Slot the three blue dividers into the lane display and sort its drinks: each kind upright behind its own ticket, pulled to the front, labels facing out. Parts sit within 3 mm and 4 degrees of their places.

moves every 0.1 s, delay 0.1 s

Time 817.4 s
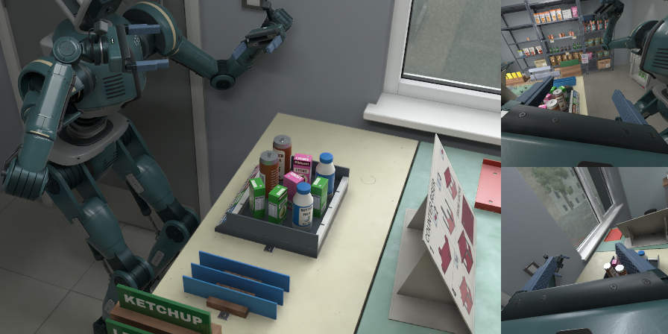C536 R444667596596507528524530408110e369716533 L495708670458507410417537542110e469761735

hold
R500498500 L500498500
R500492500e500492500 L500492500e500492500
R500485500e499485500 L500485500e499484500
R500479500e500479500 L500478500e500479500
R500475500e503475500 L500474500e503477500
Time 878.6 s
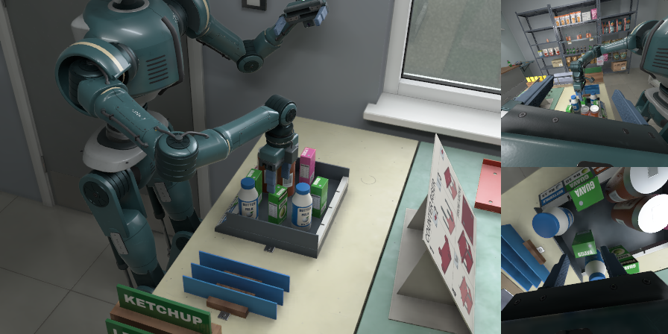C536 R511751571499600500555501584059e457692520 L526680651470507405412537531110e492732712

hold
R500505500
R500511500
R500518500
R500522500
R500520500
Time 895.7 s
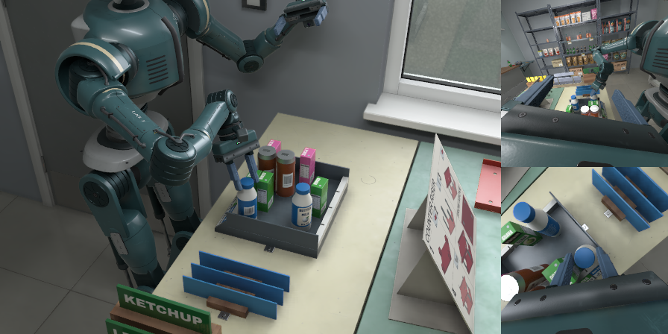C536 R492752570528589464421499438047e455694518 L526680651470507405412537531110e492732712

hold
hold
R500491500
R500484499e502483497
R503484491500499500500e498475493
R506489482500497501500e488479485
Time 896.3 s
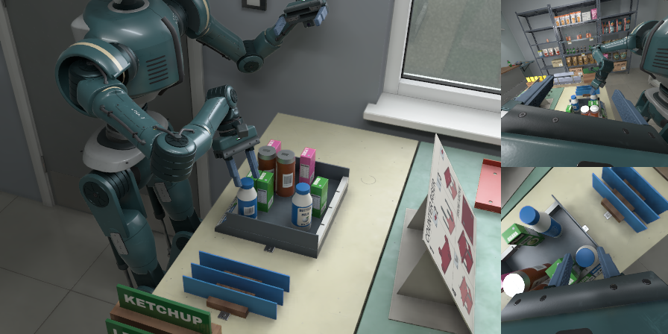C536 R493747568528589464422499438047e455688517 L526680651470507405412537531110e492732712

R509498469501493502500e474487477
R512507459502490502470
R514512455502488502500
R514515455502487502500
R514518455502487502500
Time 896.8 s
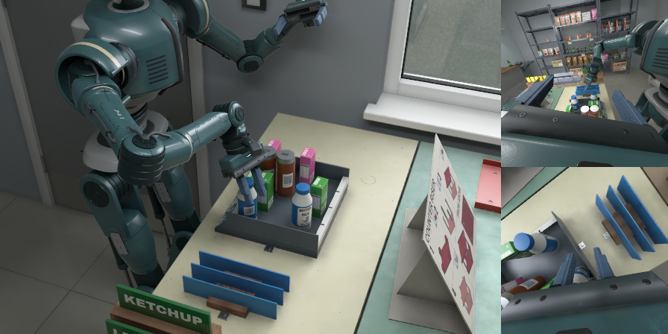C536 R499750547530591473435499424026e437684505 L526680651470507405412537531110e492732712

R513519455502488502500
R513520456502488502500
R513522456502487502500
R513524460501488502500
R511524464501489502500e496503499
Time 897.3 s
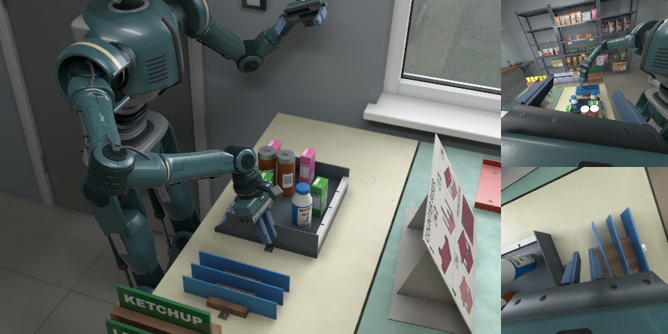C536 R507762524531594483453500411017e426687500 L526680651470507405412537531110e492732712

R508521474501491501500e500501500
R505516485500494501500e502503501
R502509495
R501503499500499500500
hold
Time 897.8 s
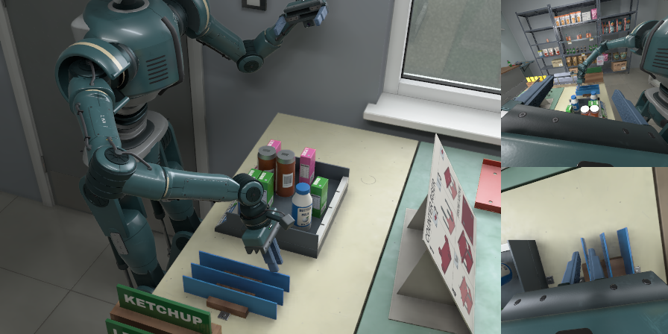C536 R509769516531594487463500407017e427688501 L526680651470507405412537531110e492732712

hold
R499508500
R499516501
R500520501
R500518500
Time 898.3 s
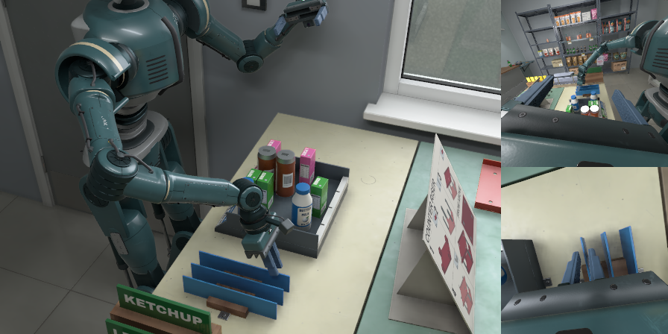C536 R509775516531594487462500407017e428690501 L526680651470507405412537531110e492732712

R500513500
R500507500
hold
hold
R500500500500500500484
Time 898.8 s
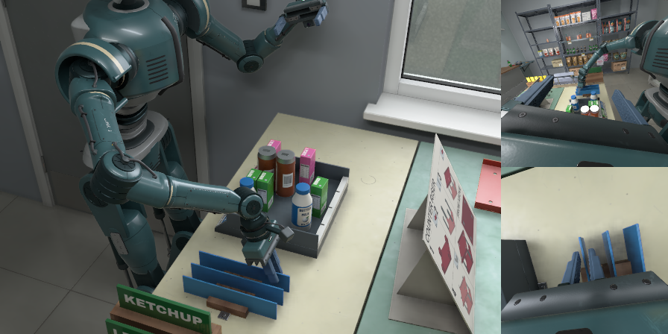C536 R509779516531594487462500407017e429692502 L526680651470507405412537531110e492732712

hold
hold
hold
hold
hold
R500490500
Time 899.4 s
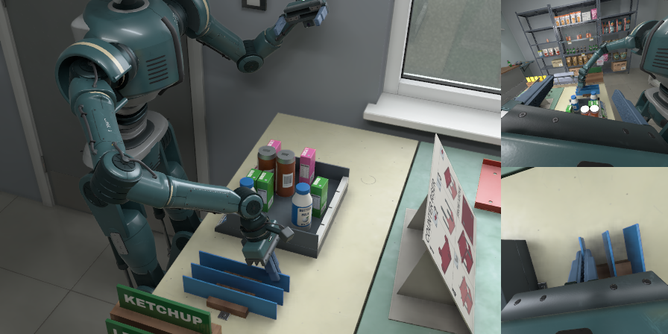C536 R509779516531594487462500407003e429692502 L526680651470507405412537531110e492732712

R500479500
R500466500
R500456500
R500450499e491478495
R501449501e495479497
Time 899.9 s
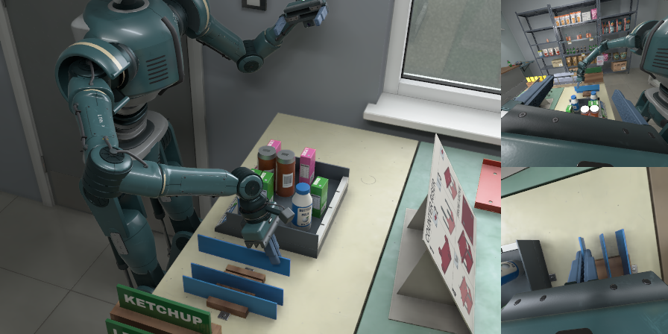C536 R509759516531594487462500407003e424684500 L526680651470507405412537531110e492732712

R503453507e500481499
R507459515
R513467527
R518474538
R521480544
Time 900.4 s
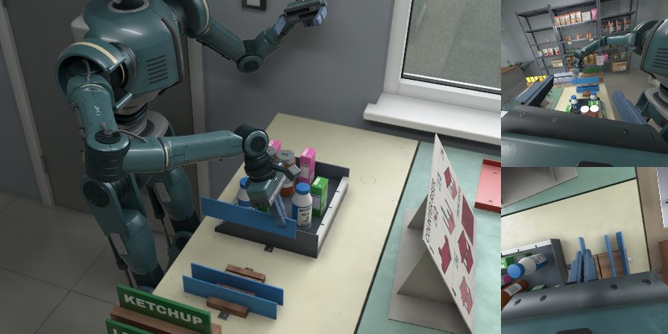C536 R514739527531594487462500407003e430677501 L526680651470507405412537531110e492732712

R522484545
R522488546e538493520
R522491547e538492523
R522494547e536494525
R522495547
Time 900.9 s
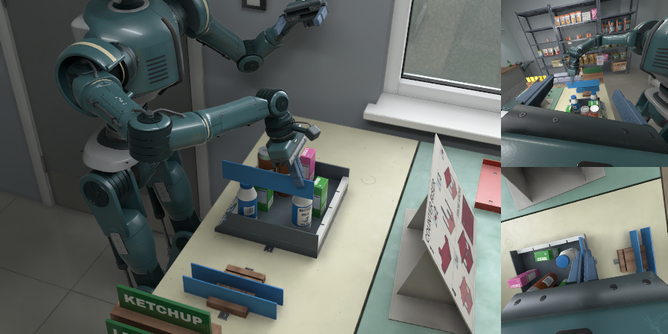C536 R526732552531594487462500407003e451673513 L526680651470507405412537531110e492732712

R522496547
R522497548
R522499548
R522501547
R522503547
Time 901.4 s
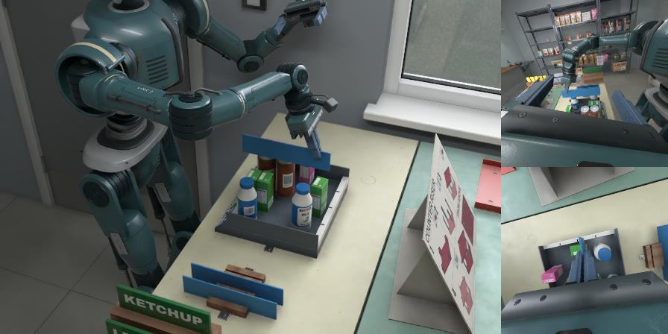C536 R538731578531594487462500407003e468673532 L526680651470507405412537531110e492732712

R522505546
R519508541
R515513532
R509522518
R503532506
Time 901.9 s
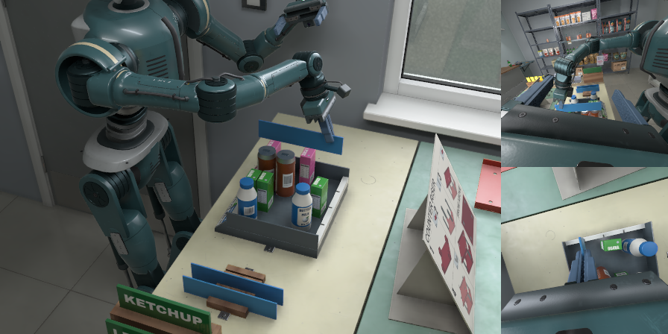C536 R547738597531594487462499407003e477678552 L526680651470507405412537531110e492732712

R500542500
R500548499
R500546500
R500539500
R499528500
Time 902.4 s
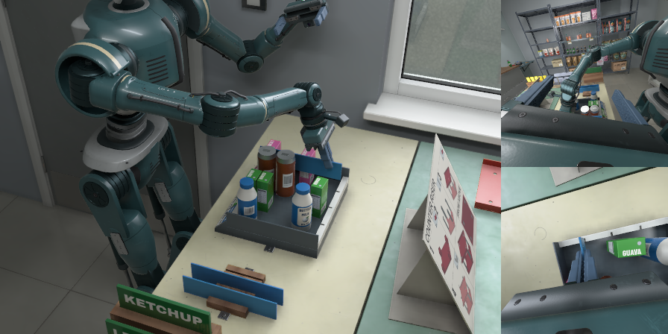C536 R547761597531594487462500407003e477690554 L526680651470507405412537531110e492732712

R499517500
R500508500
hold
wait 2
R499501500
R499502500
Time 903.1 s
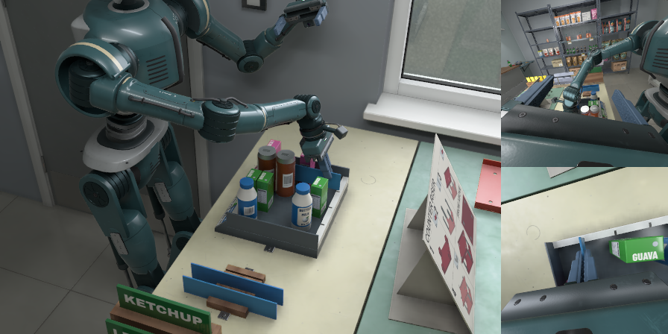C536 R547766598531594487462500407003e477693555 L526680651470507405412537531110e492732712

R500504500
R500505500
R500505500
R500505500
R500505500
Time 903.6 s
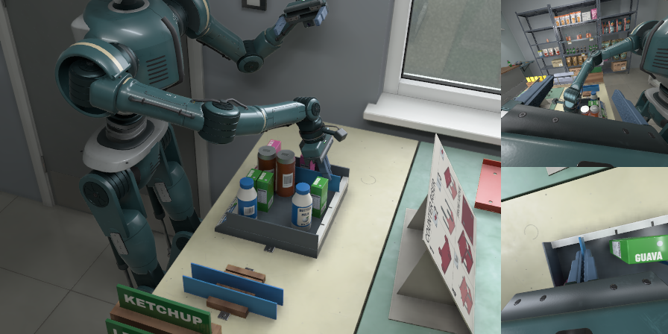C536 R547768597531594487462500407003e477695556 L526680651470507405412537531110e492732712

R500505500
R500504500
R500505500
R500505500
R500505500
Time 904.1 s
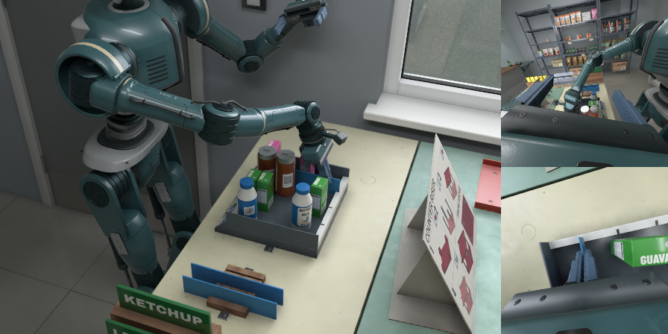C536 R547771597531594487463500407003e477696557 L526680651470507405412537531110e492732712

R500504500
hold
R500500500
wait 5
R500500500500500500511
hold
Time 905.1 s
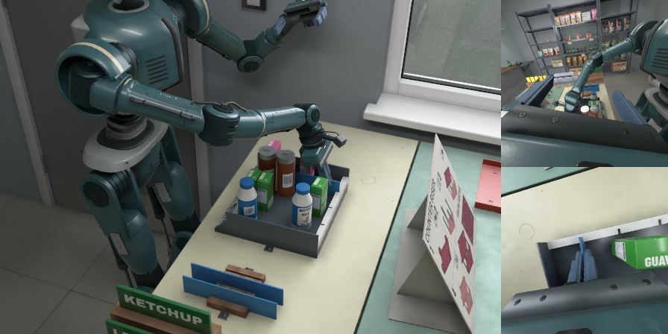C536 R547772597531594487463500407004e476697557 L526680651470507405412537531110e492732712

hold
hold
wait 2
R500491500
R500482500500499500500
R500477500500495500500
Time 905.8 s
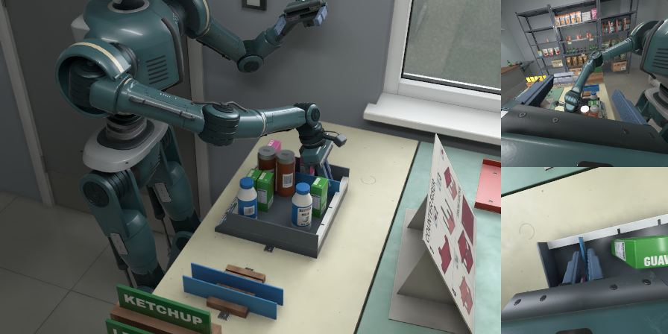C536 R547770598531594487463500407014e477695556 L526680651470507405412537531110e492732712

R500476500500491499500
R500477500500487498500
R500478499499484498533
R498480497499482498500
R496481494500482498500
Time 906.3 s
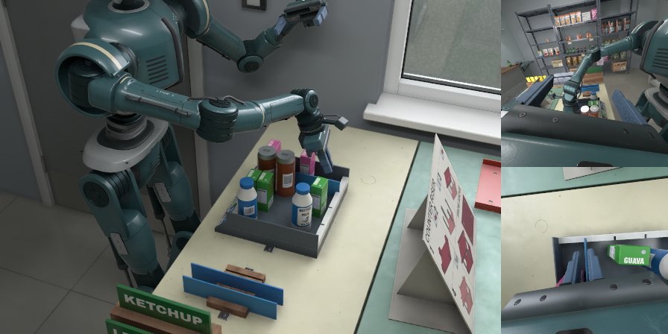C536 R547757597536593494484500401018e475688547 L526680651470507405412537531110e492732712

R493484489500482498500
R491486486500482498500
R491488485500482498500
R491489485500482499500
R490490485501482499500
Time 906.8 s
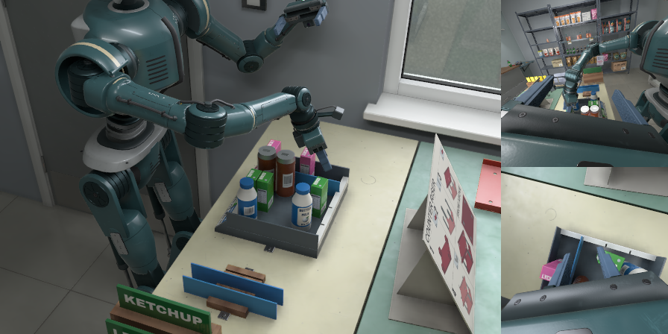C536 R543749591540592507518500402047e469683533 L526680651470507405412537531110e492732712

R490490483501482498500
R490491483501483498500
R489492483501483498500
R489492483501482498500
R489493483501482498500
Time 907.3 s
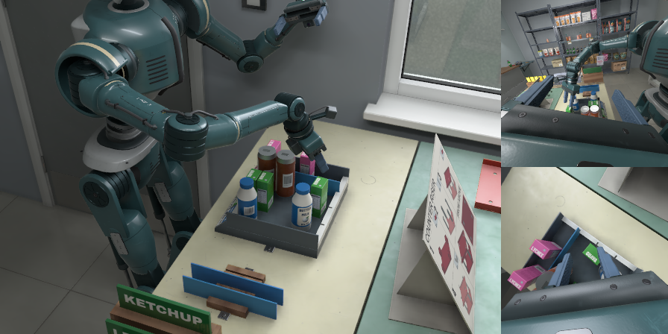C536 R537744581538590522549500413047e459683520 L526680651470507405412537531110e492732712

R489494483501482499500
R489495483501482499500
R489496482502482499500
R489497482502482499500
R489500483501482499500
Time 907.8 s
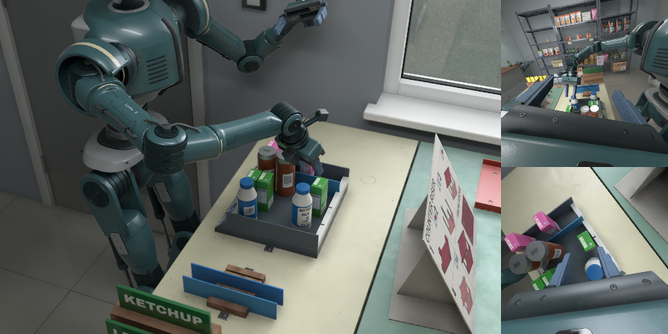C536 R531741572530588536575501434047e450685512 L526680651470507405412537531110e492732712

R490503485501483499500
R493506489501487499500
R497506494501491499500
R499504498
R500501499500498500500
